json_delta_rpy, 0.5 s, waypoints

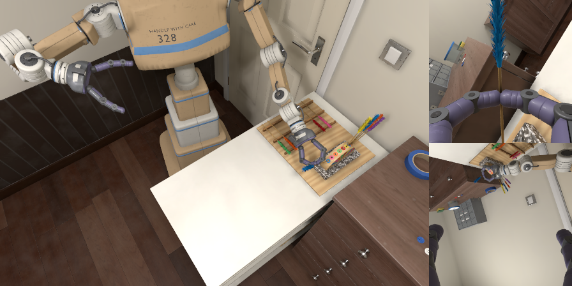R 404 -252 491, 28 88 -37, -85 41 33, 126, tips 0 -74 146, 0 74 147. L 695 325 132, 96 6 -27, -18 -59 -79, 0, tips 0 7 130, 0 -6 131. Base. Camera 1042 -173 1062, -52 15 -84, 33 94 -4

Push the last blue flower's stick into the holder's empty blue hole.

{"right": {"position": {"x": 0.2, "y": 0.0, "z": 0.0}, "rotation": {"roll": 0.0, "pitch": 0.1, "yaw": 0.0}}, "left": {"position": {"x": -1.4, "y": 8.4, "z": -7.7}, "rotation": {"roll": 0.0, "pitch": 0.0, "yaw": 0.1}, "thumb": {"thumb_x": 0.0, "thumb_y": -9.8, "thumb_z": -7.2}, "index": {"index_x": 0.0, "index_y": 15.7, "index_z": -10.7}}, "base": {"forward": -0.1, "left": 0.0, "turn_left": 0.0}}
